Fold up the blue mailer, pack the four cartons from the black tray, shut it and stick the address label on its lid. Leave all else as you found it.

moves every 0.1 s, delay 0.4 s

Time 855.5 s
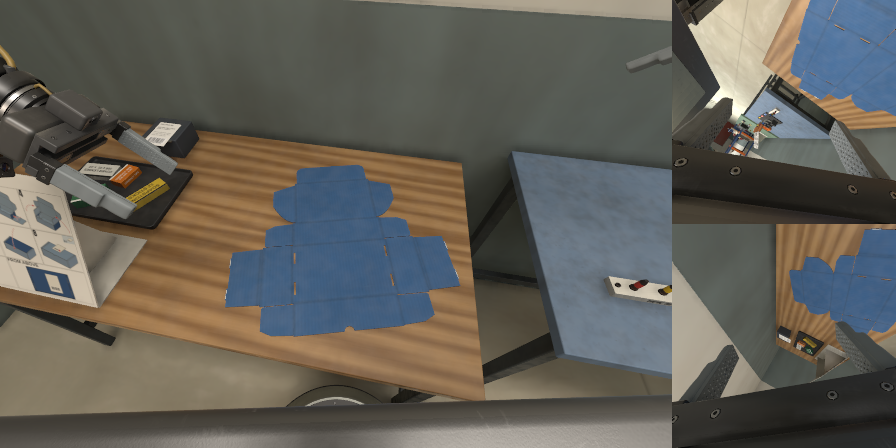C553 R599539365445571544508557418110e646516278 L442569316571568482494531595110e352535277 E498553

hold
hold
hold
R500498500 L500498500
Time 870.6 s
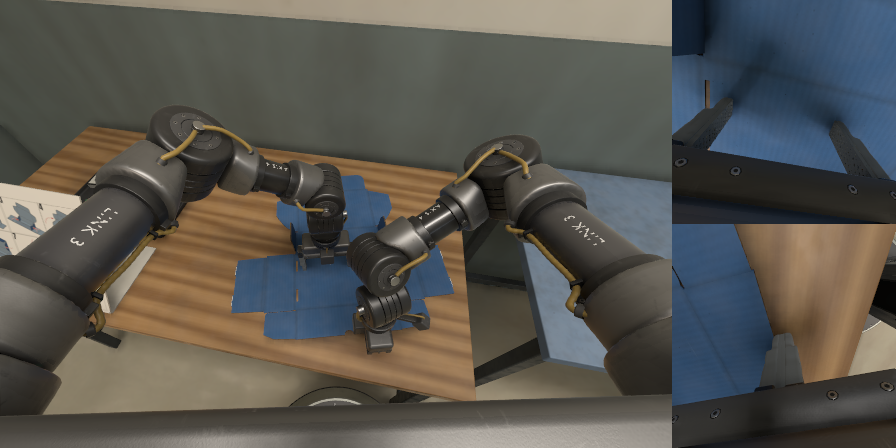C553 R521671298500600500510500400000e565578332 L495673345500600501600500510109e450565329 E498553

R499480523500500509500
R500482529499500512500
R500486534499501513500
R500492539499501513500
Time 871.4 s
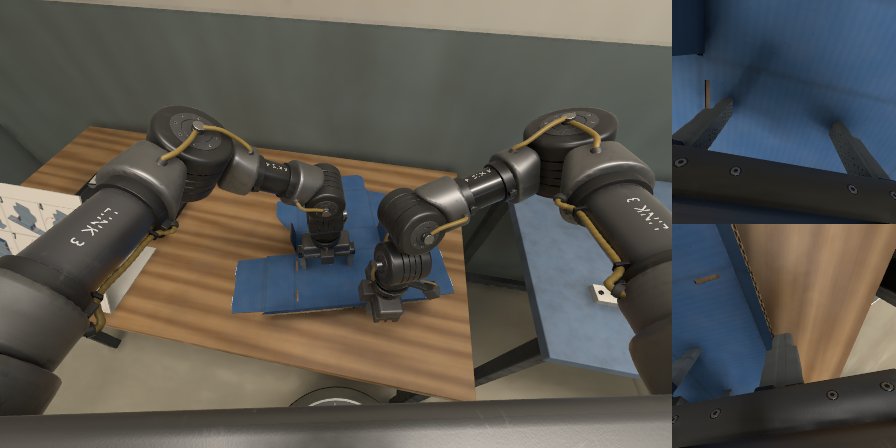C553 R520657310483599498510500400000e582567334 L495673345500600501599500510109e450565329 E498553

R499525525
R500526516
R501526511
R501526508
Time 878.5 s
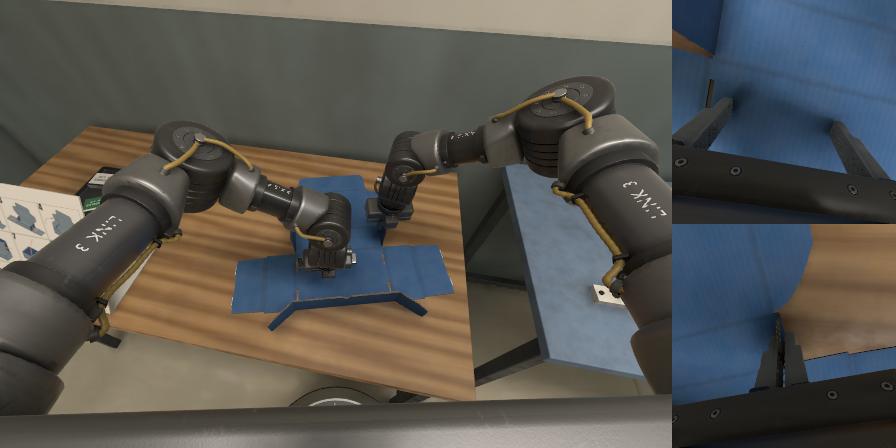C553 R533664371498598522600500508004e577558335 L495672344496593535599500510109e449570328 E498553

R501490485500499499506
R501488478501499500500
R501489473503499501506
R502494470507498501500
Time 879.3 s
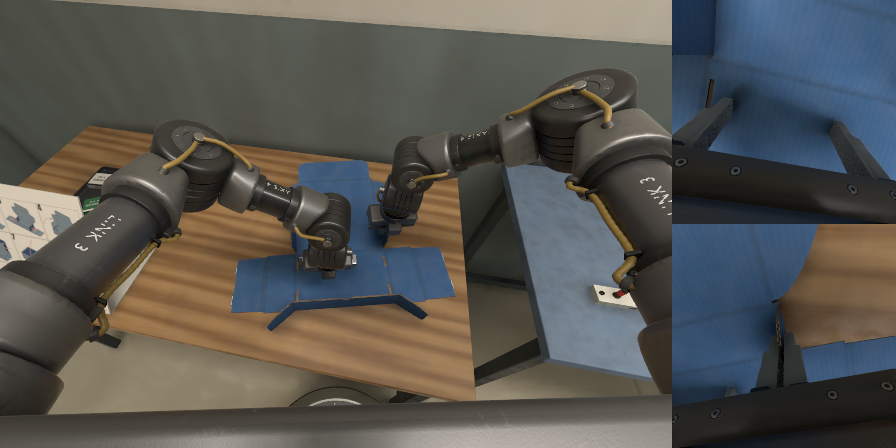C553 R534661364498596527600499509003e581555334 L496672344497594535600500508109e449570328 E498553

R501526478501499501500
R501527484494499500500
R500524490490499499500
R500521494490499499500 L497512501499497502500
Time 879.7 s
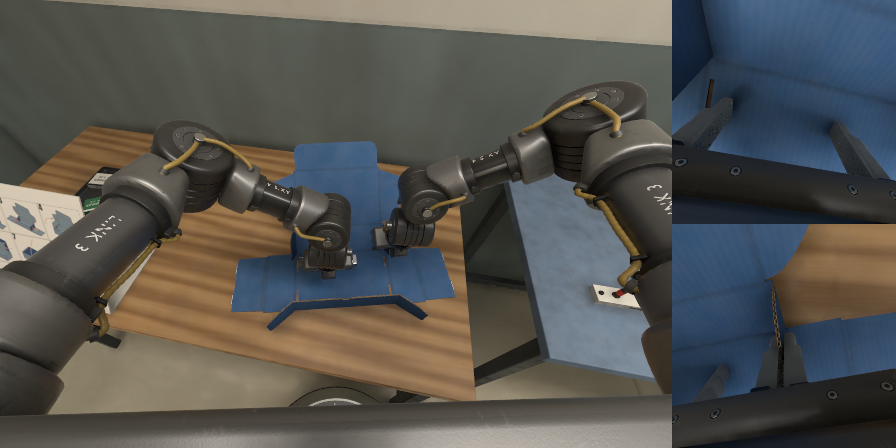C553 R535662353496590542600499510003e586561333 L496672344497594535600500508110e449570328 E498553

R499519496491499499500
R499515499493500500500
hold
R499508501
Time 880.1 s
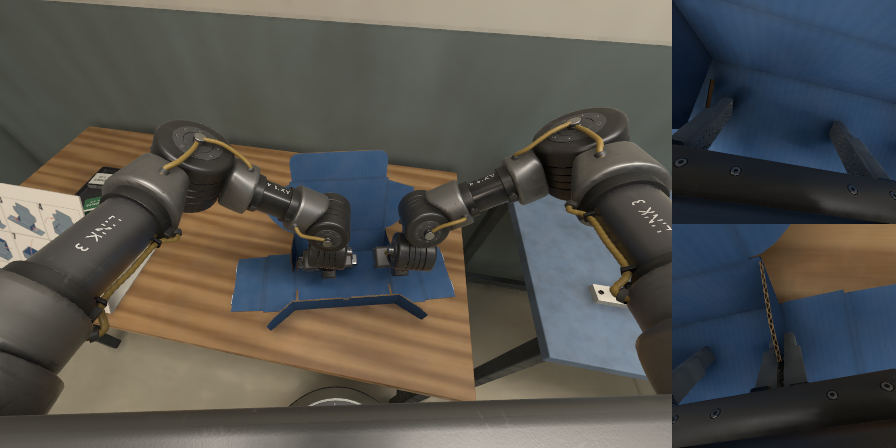C553 R535669347496591542600500510003e587567332 L496672344497594535600500508110e449570329 E498553

hold
hold
L498494495499498501462
L499475489
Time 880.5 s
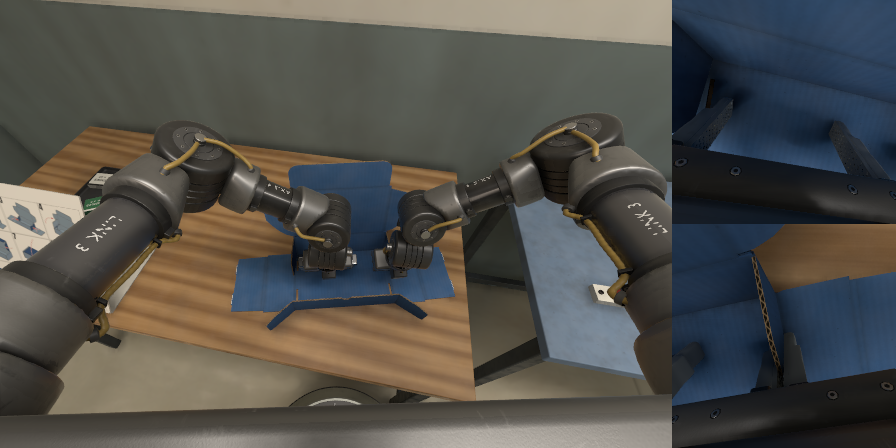C553 R535672346497593535599500510003e587569332 L496672344497593535600500508110e449570329 E498553

L502453484500499500500
L502444480500498500500e506456505
L495449476498491498500e506450504
L485462475494483496500e502451502
L476479475491475495500e491462501
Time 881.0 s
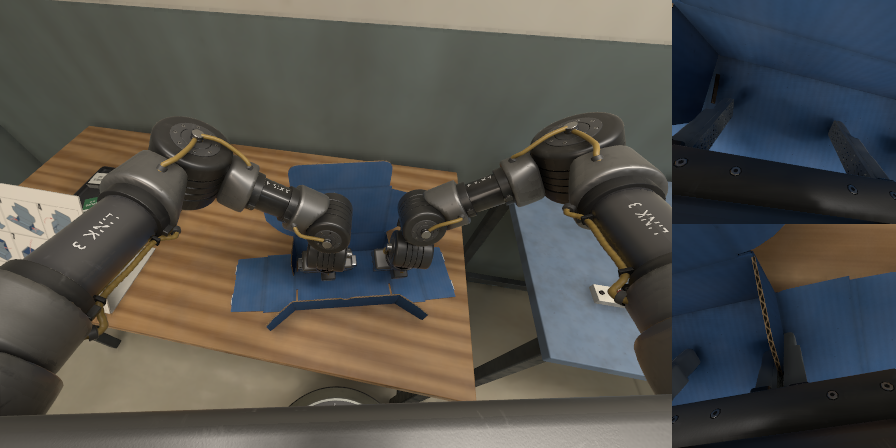C553 R535672345496594535599500510003e587569331 L495668341497594535600500509100e449568328 E498553

L471492476489470494500
L470499476488468494500
L470500477488467493500
L471501476488467494500
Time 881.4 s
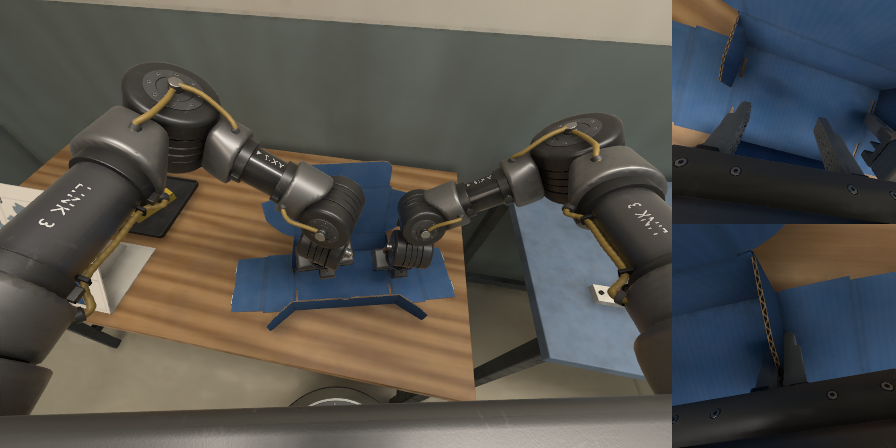C553 R535673345496594535599500510003e586569332 L494649332496594533598497519072e450550330 E498553

L474501475488468494500
L478502472488468496500
L482503468488468497500e472508498
L488504464487468499500e483508499
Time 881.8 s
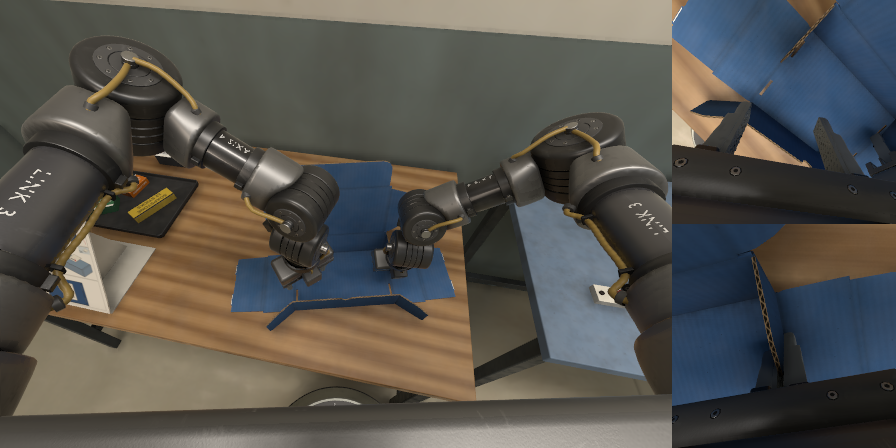C553 R535672345496594535599500510003e587569332 L483647322495598517582495558072e439547331 E498553

L492505460487468501500e489513498
L496506458486468503500e491517499
L498508460488470503500
L498525468494476502500
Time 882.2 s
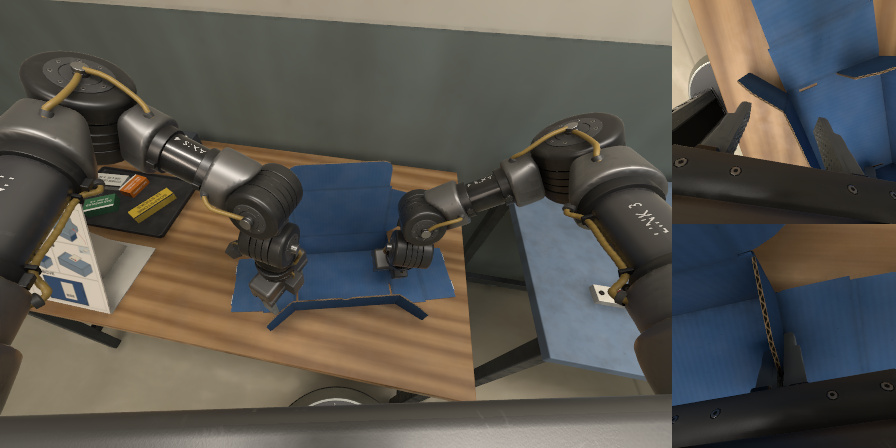C553 R536673345497594535599500510003e587569332 L474647311498600500549501587072e425550330 E498553

L498540479501484501500e502548493
L498549489506492501500
L497544499510497501500
L487531513512500501500
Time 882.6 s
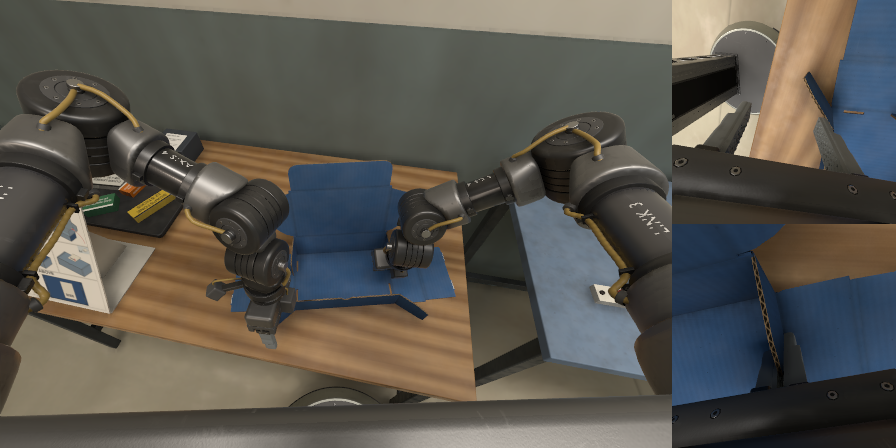C553 R535671345497594535600500510003e587568332 L472648294500598482508518598072e421555330 E498553

L476516524514500501500
L473508534515500501500
L479504539515500501500
L494502544
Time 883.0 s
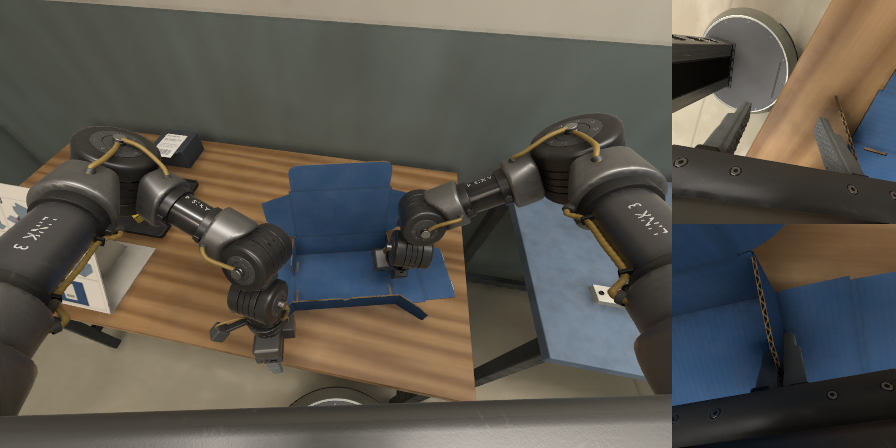C553 R536673345497594535599500510003e587569332 L471666289501599488492512599072e423574327 E498553

L509501545502500500500
L526499541496500499500e511488505
L538498534494500499500
L546498520494500499500
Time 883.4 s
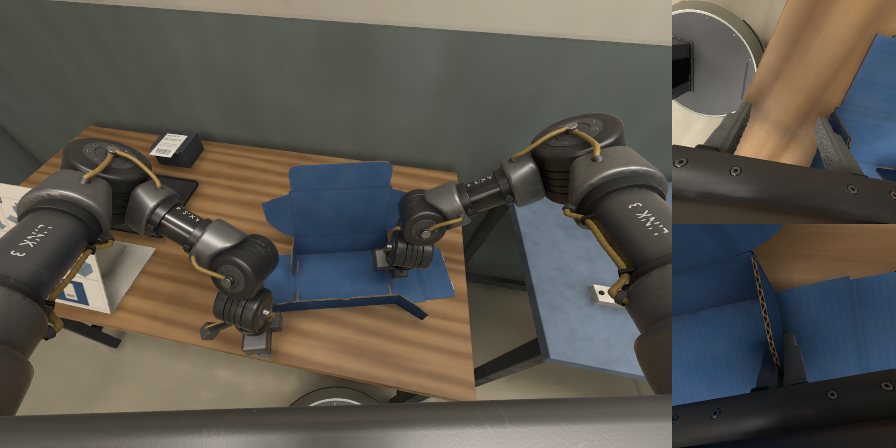C553 R536672345497594535599500510003e587569332 L462670300499600507492493599071e416575326 E498553

L545499507495500500500
L530500500497500500500
L513500500
hold
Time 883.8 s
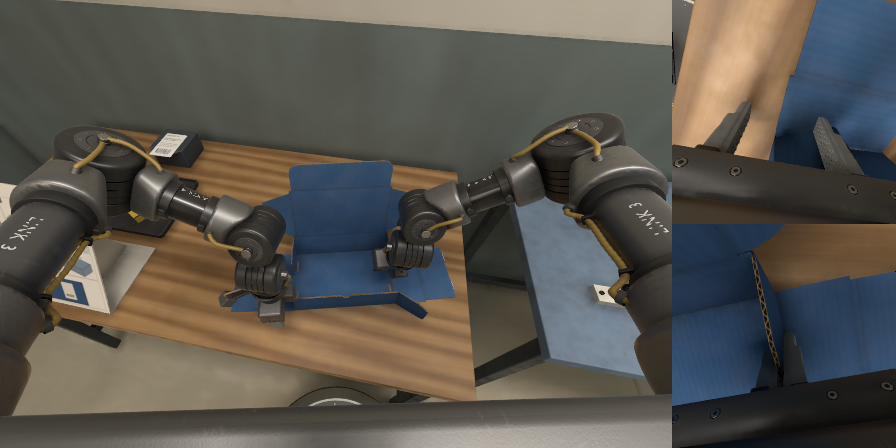C553 R536672345497594535600500510003e587569332 L470670315500600506492494600071e419571327 E498553

hold
hold
hold
hold
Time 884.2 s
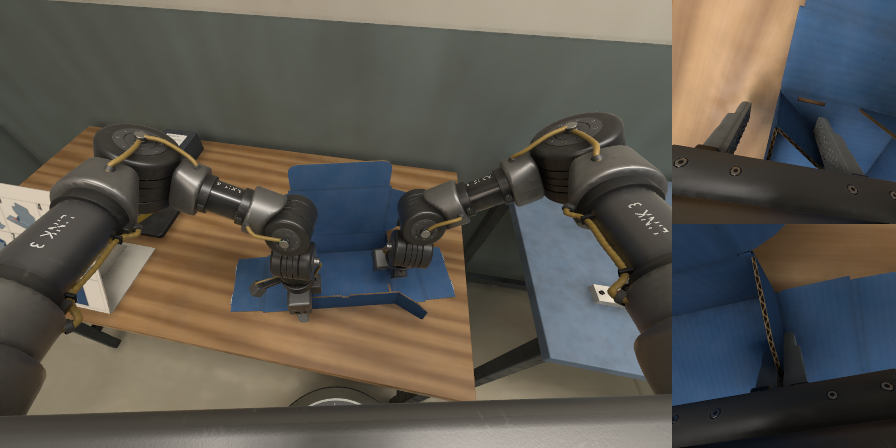C553 R535672345496594535599500510003e586569332 L482669317500600501492499600072e430572329 E498553

L500502502
L500502503
hold
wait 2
L502494498499501500460
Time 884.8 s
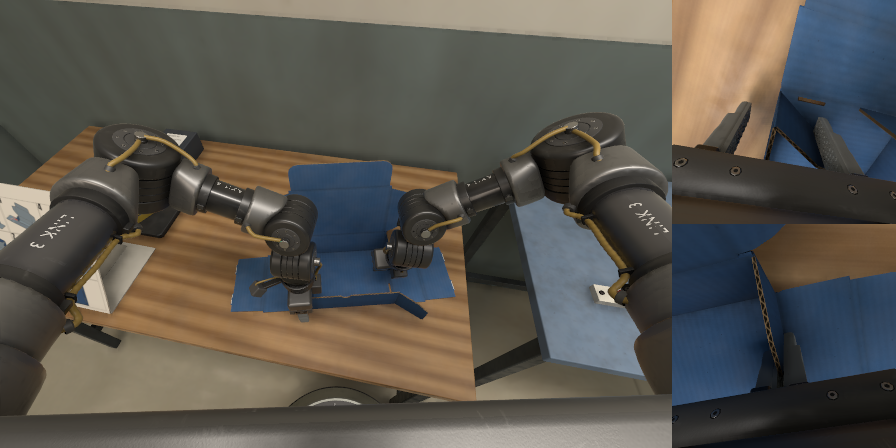C553 R535672345497594535599500510003e587569332 L482669317500600501492499600072e430572328 E498553

L504487495498501500460
L505484495499500499460
L503486498499500500460
L501491500499500500460
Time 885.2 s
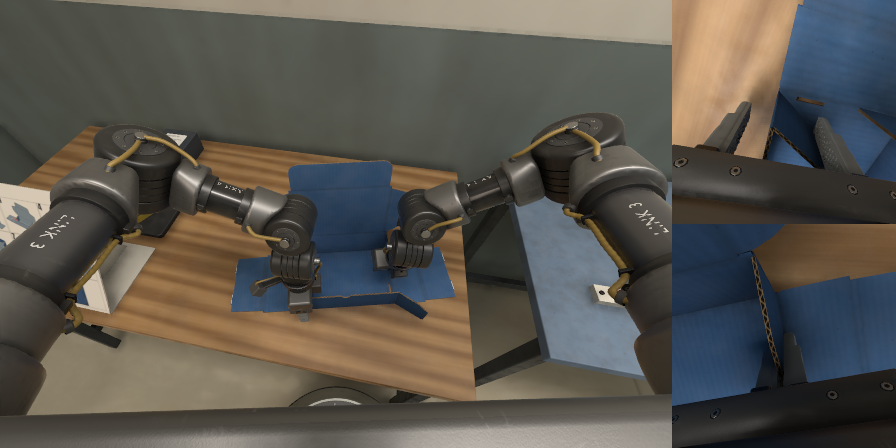C553 R535672345497594535599500510003e587569332 L482669317500600501492499600072e430572328 E498553

L501496501499500500465
L500500501500500500500
hold
hold
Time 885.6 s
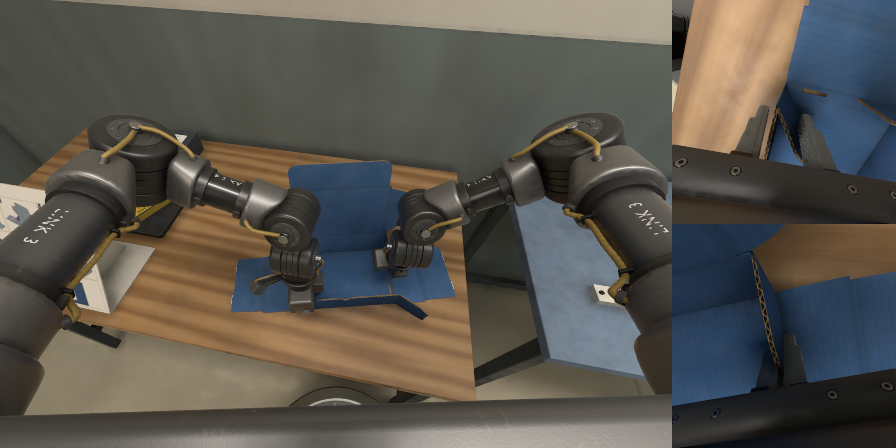C553 R535672345496594535599500510003e587569332 L484663315500600500493500600031e430568329 E498553

L500499503500500500506
L501494505
L500479506e500479503
L498464505500502500500
L485460505500510500500
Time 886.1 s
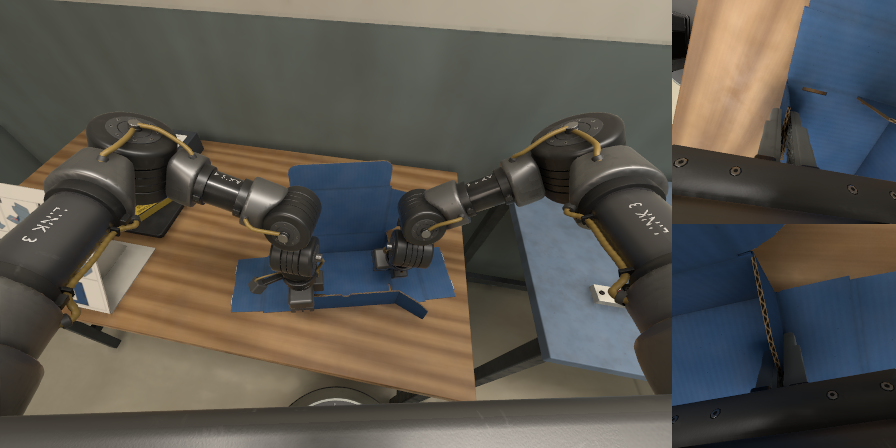C553 R535672345496594535599500510003e587569332 L484663315500600500492500600008e431568329 E498553

L471468506500519500500
L458482509499526499500
L452495510499531500500
L451504512499533500500
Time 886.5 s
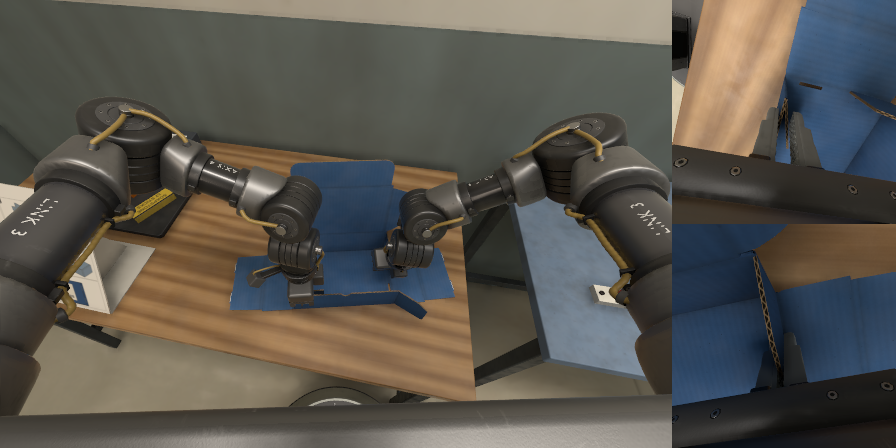C553 R535672345496594534599501510003e587569331 L483656316500600500493500600014e430561330 E498553

L454507512500534500500
Re501505499 L457510513500533500500e460498486
L461512513500533500500
L464514515500534500500
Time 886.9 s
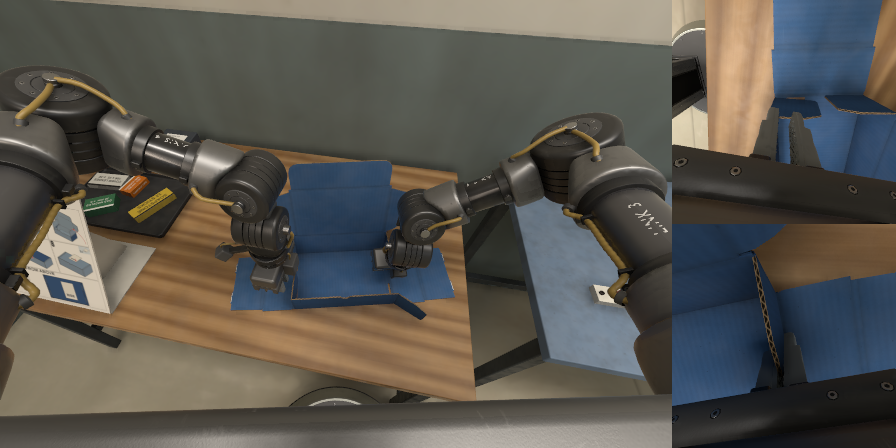C553 R535672345496594534600500510003e587569332 L469647319500600500525500597014e415552329 E498553

L466516515500534500500
L468516515500534500500
L468517515500534500500
L468519516500533500500
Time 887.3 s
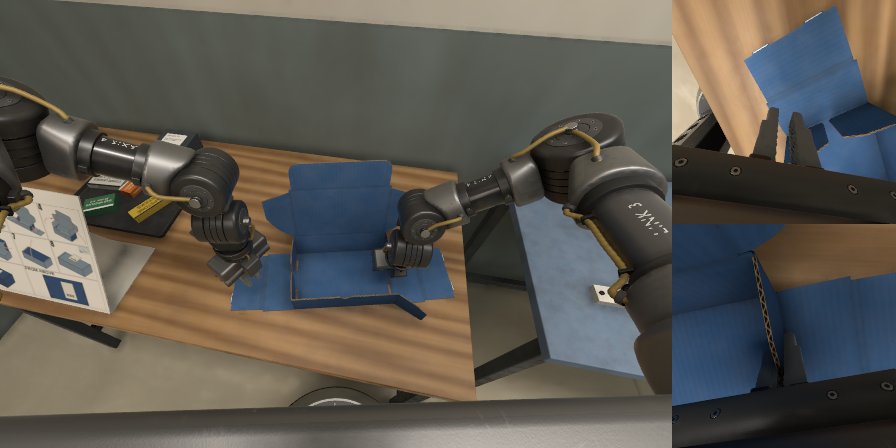C553 R535672345496594534600500510003e587569332 L452650323500600500565500576014e399552323 E498553

L469523515500532500500e486507491
L479530511500522500500e493513495
L490534506501512500500e501518499
L497530502
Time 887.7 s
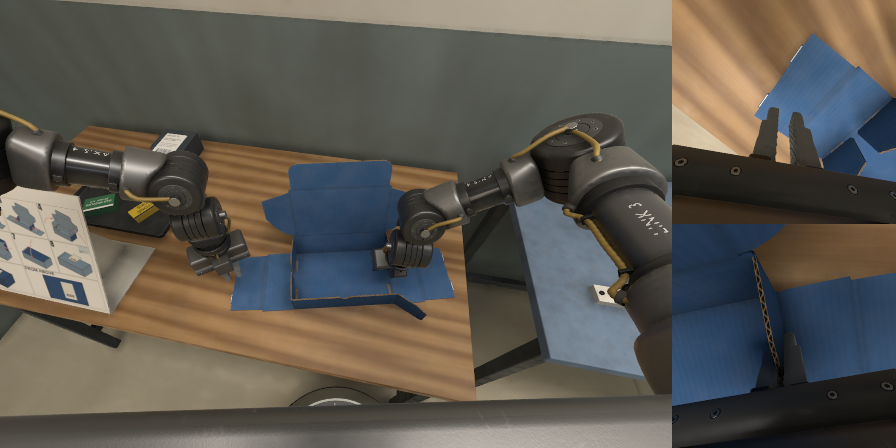C553 R535672345496594534600500510003e587569332 L439656329500600500592500539014e389554318 E498553

L500521502
L500513501500500500500
L500509501
hold
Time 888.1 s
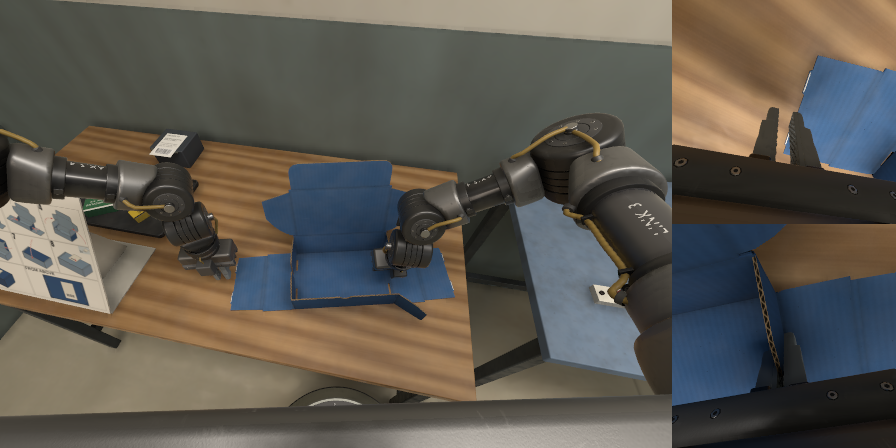C553 R535672345497594534600500510003e587569332 L430667333500600499600500508014e386559316 E498553

hold
L503502503
L505502505500501500500e503506501
L508502506e502508500
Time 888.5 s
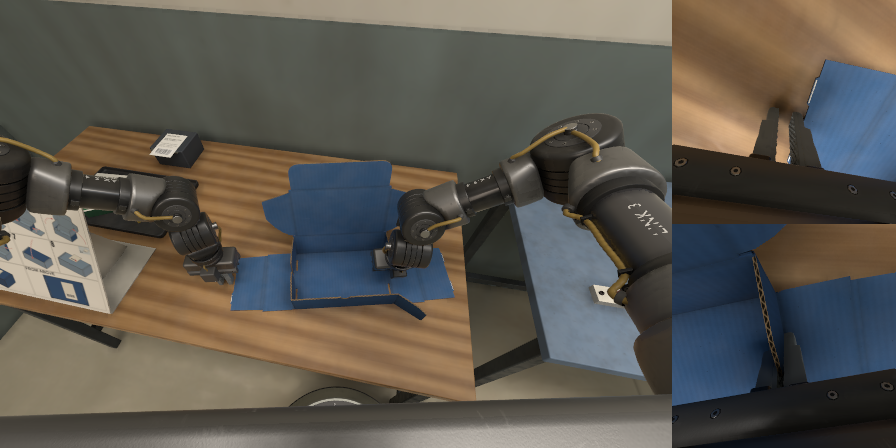C553 R535673345496594534600500510003e587569332 L430674333500600500600500507014e387564316 E498553

L507502504e501509499
L506502503
L507501503
L506499503500500501500
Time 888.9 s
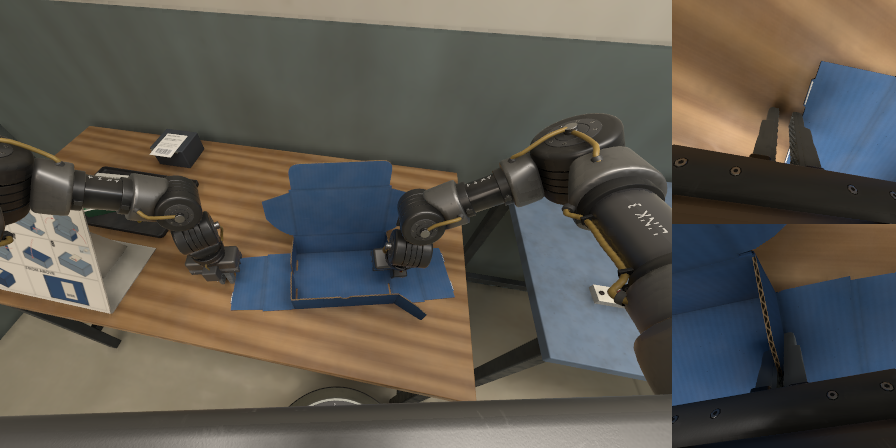C553 R535672345497594534600500510003e587569332 L431674334500600500600500506013e387564316 E498553

L506496503500500502500
L507492502499500504500
L507487502499500506500
L509484502499500509500
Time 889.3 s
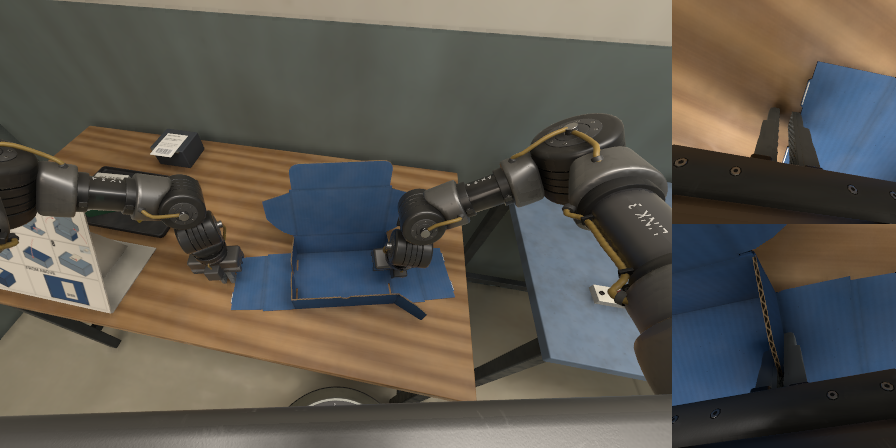C553 R536672345497594534600500510003e587569332 L432674334499600500600501506012e388566316 E498553

L510482503500500511500
L512482503500500511500
L514483503499500511500e540484517
L515484503499500511500
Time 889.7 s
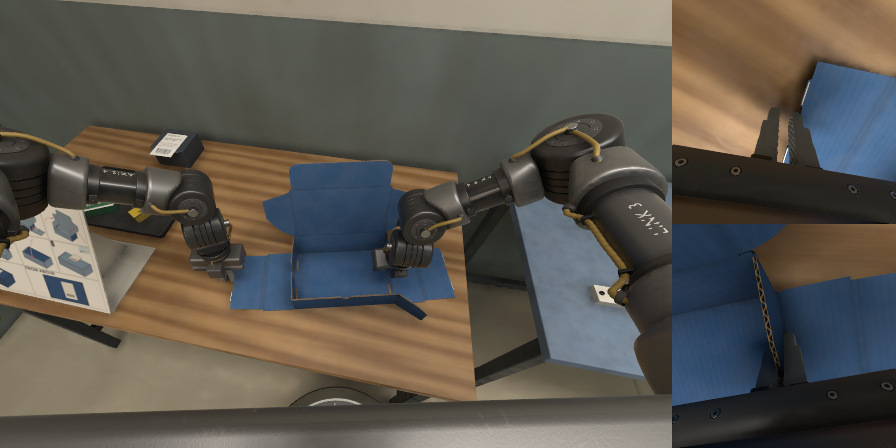C553 R536672345497594534600500510003e587569332 L432670334491600499599510506012e392564319 E498553

L514487503500500509500
R500507501499499500500 L500497502501500500500
L485511500501500489500
L481529500501500483500e441519477
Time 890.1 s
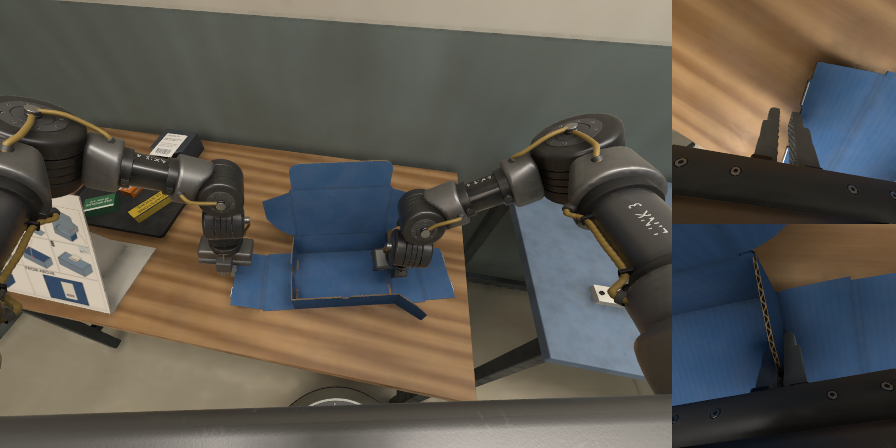C553 R536672345497594534600500510003e587569332 L434663334474596498596526506012e405560325 E498553

L488540500501500482500
L499531501501500483500
L508514502501500484500
L510497502501500489500
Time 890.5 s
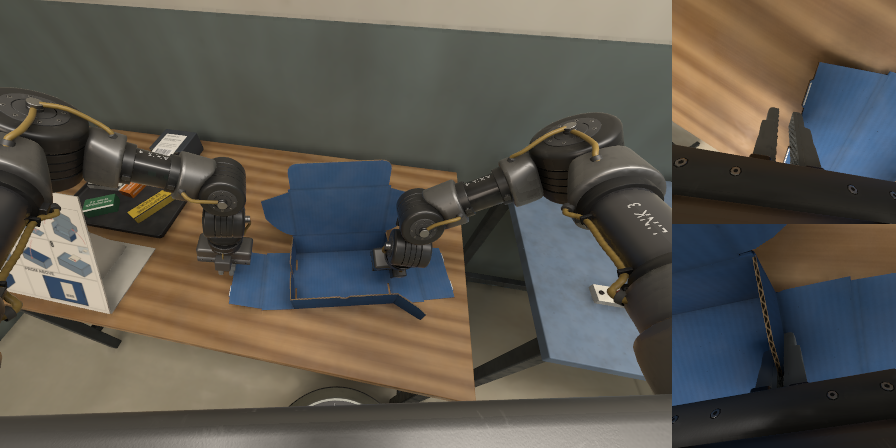C553 R535672345496594534600500510003e586569332 L431664334476597498597524506014e405558326 E498553

L509490501
L511484502
L513482502
L516481503
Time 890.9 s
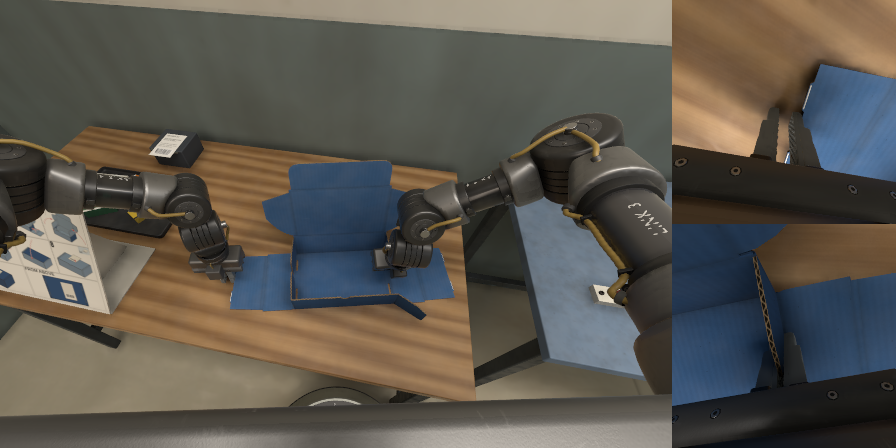C553 R535673345497594534599500510003e587569331 L431673334497600499600503507013e390566317 E498553

L519482503501500499500
L522485503504500499500
L524489503508500499500
L525494504511500500500
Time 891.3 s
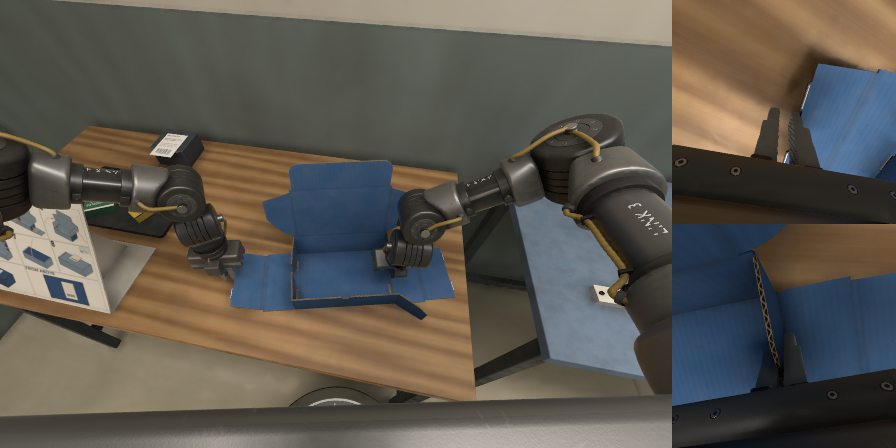C553 R536673345497594534599500510003e587569332 L434667334499600500600501506012e388563317 E498553

L525498505513500500500
L516501504509500500500
L507500502
hold
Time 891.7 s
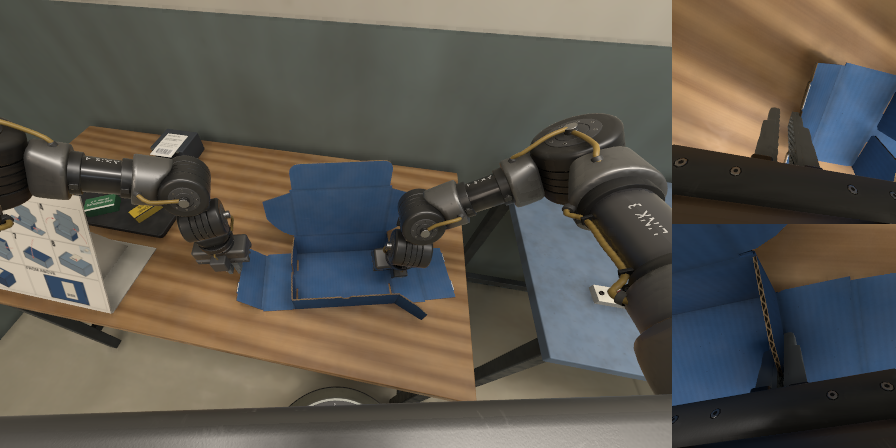C553 R536673345497594534599500510003e587569332 L440660335499600507600500506013e390559319 E498553

hold
hold
L507491502506500501540e509492505
L513482504513500500540
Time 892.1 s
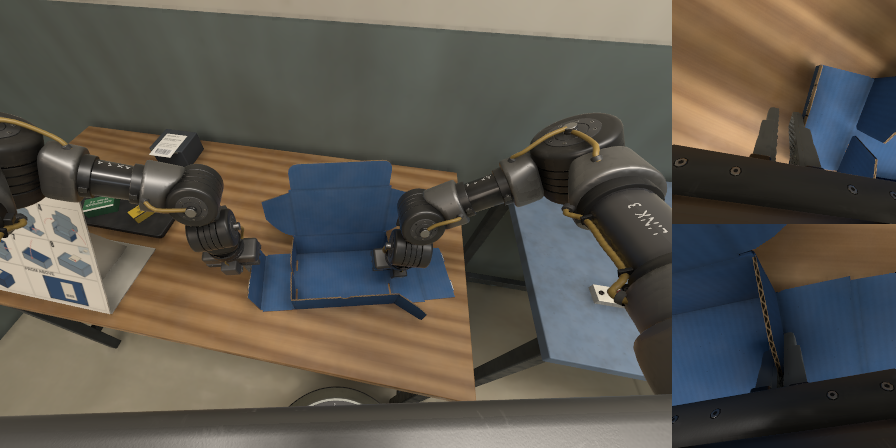C553 R535672345497594534599500510003e587569332 L445660336499598517600500506013e393560320 E498553

L519476505518503494540
L522479506518505487533
L529486507513507481500
L535495507507508480500
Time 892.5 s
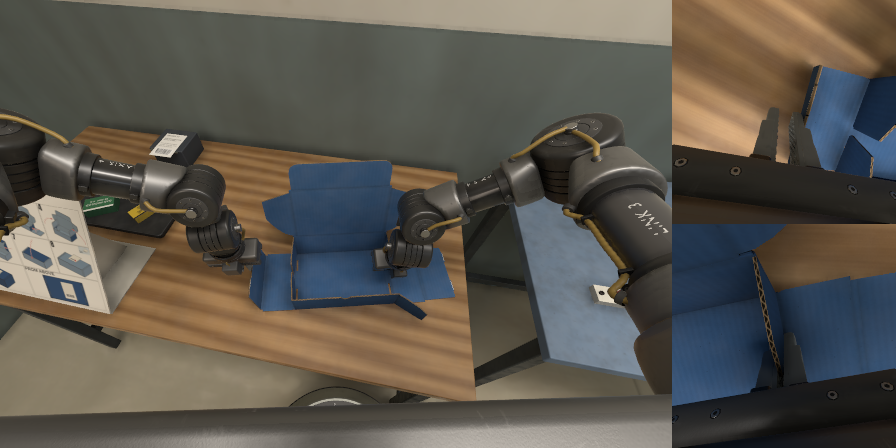C553 R536672345497594534599500510003e587569331 L447658336499597522600500506017e394559321 E498553

L540504506503509481500
L543511506502508483500
L543512505e511525502
L542511503500501498500e536513519
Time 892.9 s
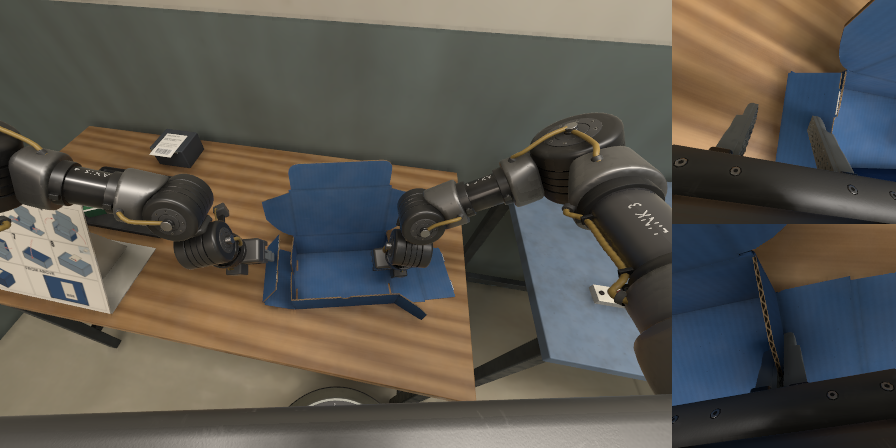C553 R536672345497594534599500510003e587569332 L457651338518589541598481498057e389560318 E498553

L531513502499496509500e562497533
L516518501498492519500e581491536
L501519502498489526500
L493517504499488527500
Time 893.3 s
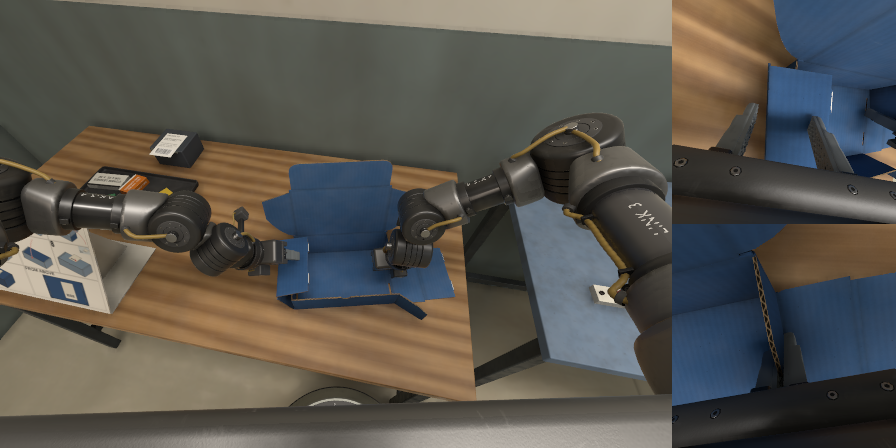C553 R536672345497594534599500510003e587569332 L473654340537583541593464490057e385571313 E498553

L492510505500491519500
hold
hold
hold
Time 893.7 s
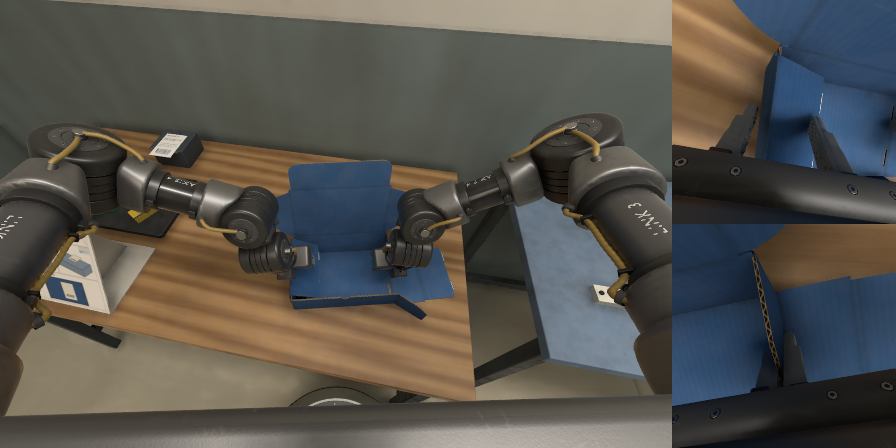C553 R535672345497594534599500510003e586569332 L478660340511590542599488500058e413569326 E498553

hold
hold
R500504500 L496506501500500501460
R500502501 L494510501500500501460
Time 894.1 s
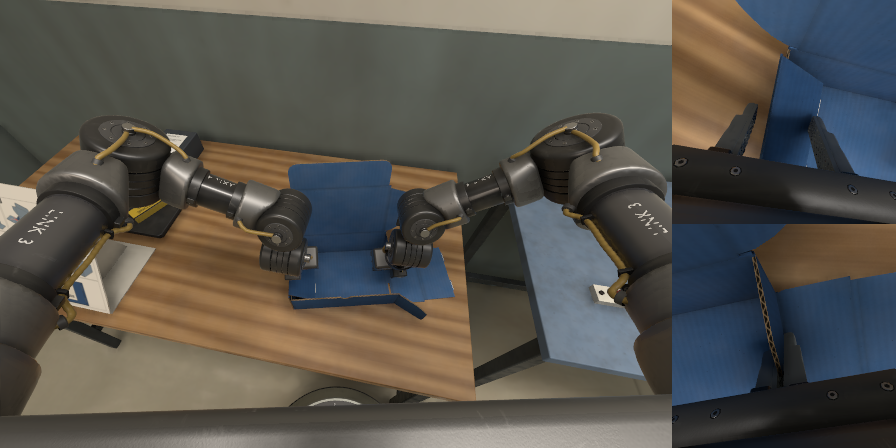C553 R535672345497594534599500510003e587569332 L477661340498591542600499506058e427569329 E498553

R500501501 L492513500500500500460
L492511500500500500460
L492511500500499501467
L493510500
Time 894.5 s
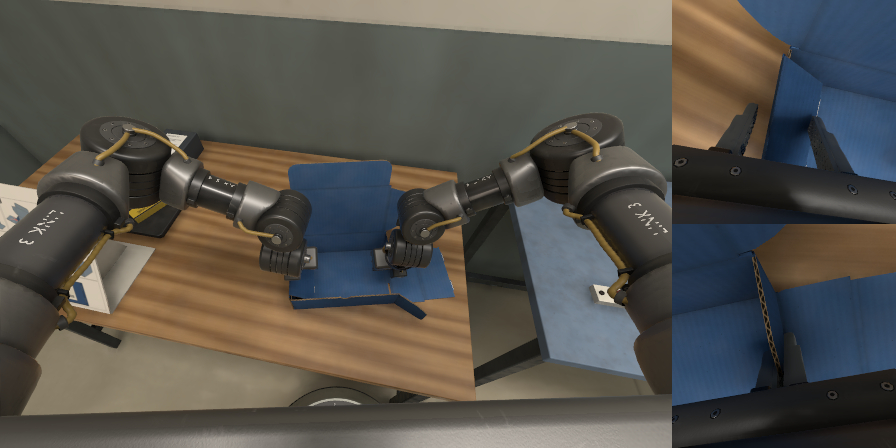C553 R535672345497594534599500510003e586569331 L476662340498591542600500506058e427569329 E498553

L498511500499500501500
L499514500
R503501500 L499517500
L499520500
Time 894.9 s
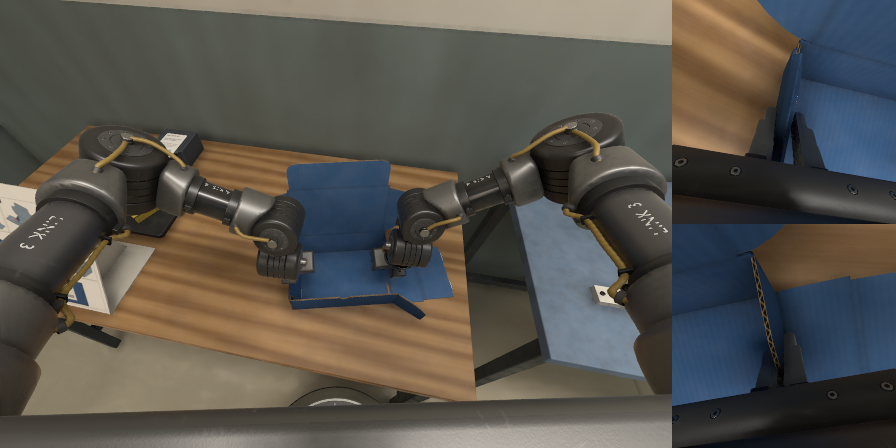C553 R535672345496594534599500510003e587569331 L475666340498590543600499507016e425572328 E498553

L499520500499500501494
L499519500499500500504
L499517499499500500504
L499519499
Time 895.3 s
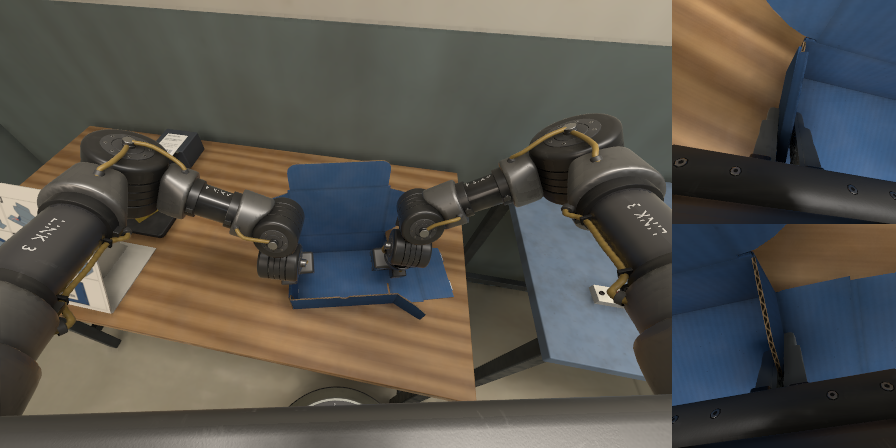C553 R535672345496594534599500510003e587569332 L474667341498590543600499507013e425573328 E498553

L499519500
L499519501
L499519501
hold
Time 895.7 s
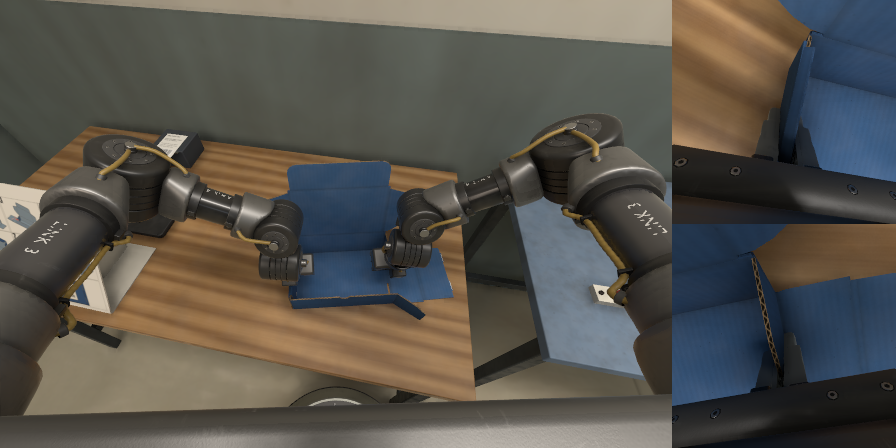C553 R535672345496594534599500510003e587569332 L474670341497591541600500507010e425575327 E498553

hold
hold
hold
hold
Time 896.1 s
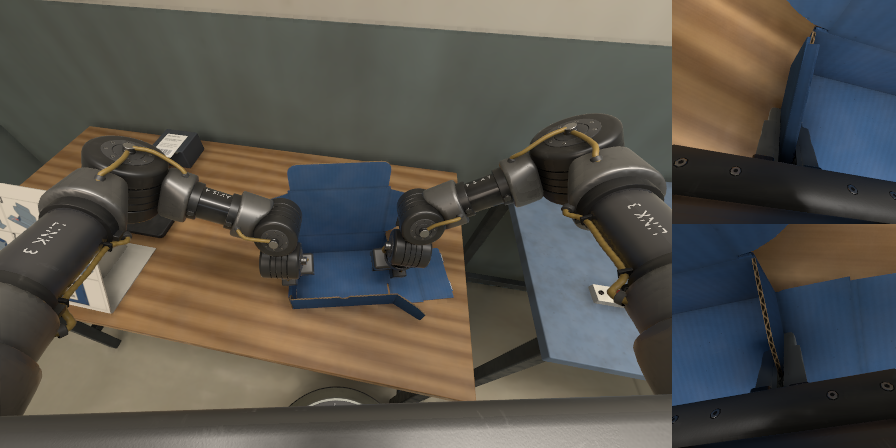C553 R535672345496594534599500510003e586569332 L474671340497592539600500507010e424575327 E498553

L500509502
L501503503
L501504503
L501507503
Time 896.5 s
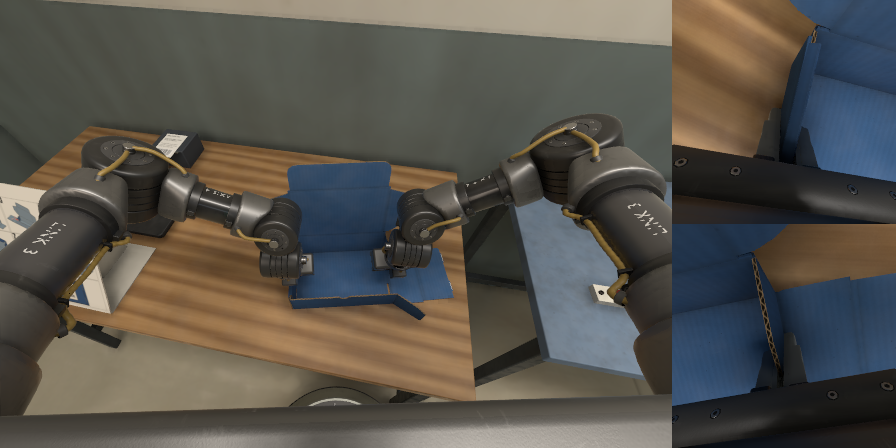C553 R535672345496594534599500510003e586569332 L474671340497592538600500507009e424575327 E498553

L500510502
L499512502
L499514502
L499516502
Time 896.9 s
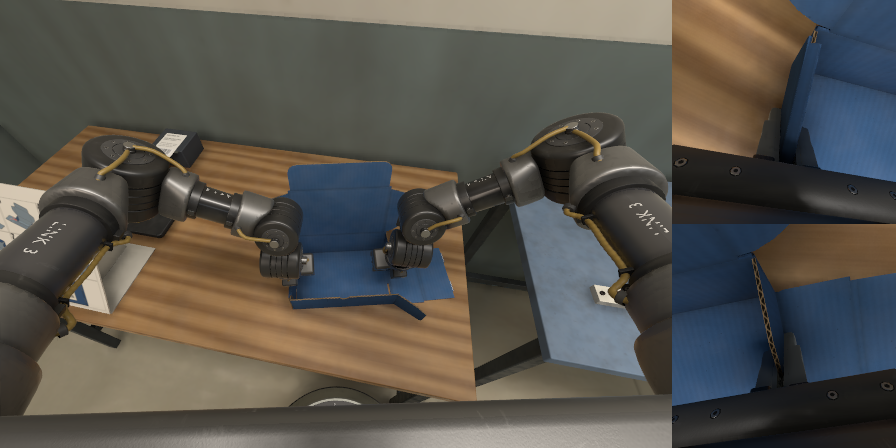C553 R535672344496594534599500510003e587569331 L474670340497593538600500508009e424575327 E498553

hold
hold
L498516502
hold
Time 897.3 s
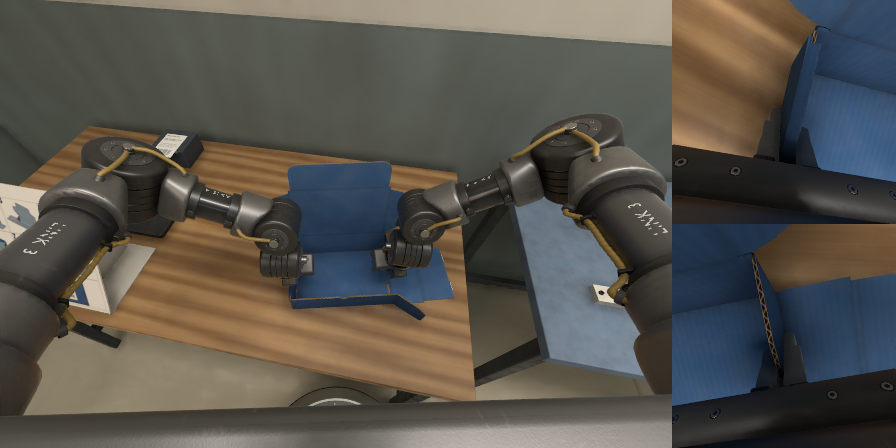C553 R535672345496594534599500510003e587569332 L474671340497593538600500507009e424575327 E498553

hold
R502484496500500500540 L499512502
R502465489499500500540e500471504 L500509503
R501447483500499500540e499457506 L499508503
R502444479499501500540e495453505
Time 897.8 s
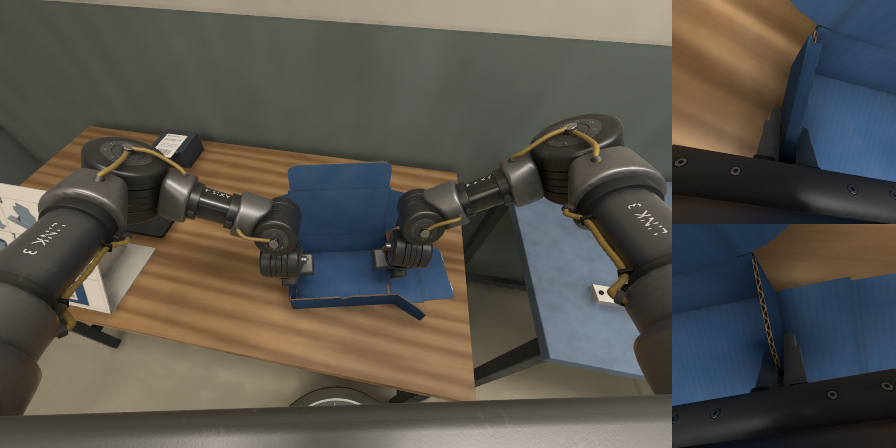C553 R535672345496594534599500510003e586569332 L474671340497593538600500507009e423576327 E498553

R503453477496511501540e493459503 Le505506499
R505469478492521503500e492470503
R507486479490528504500
R507495481489531504500
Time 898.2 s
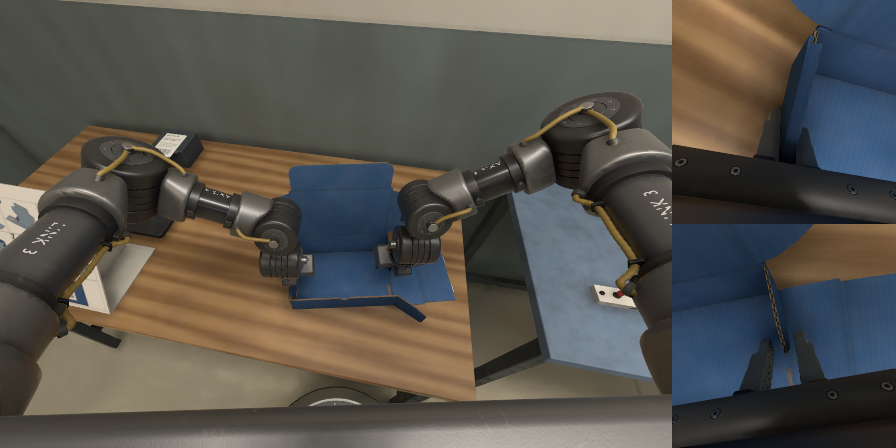C553 R536661340496594534599500510032e586560333 L474671340498593537600500506009e424575327 E498553

R506500481488533504500
R506500482488532504500
R506501481488532504500
R506501479489532503500
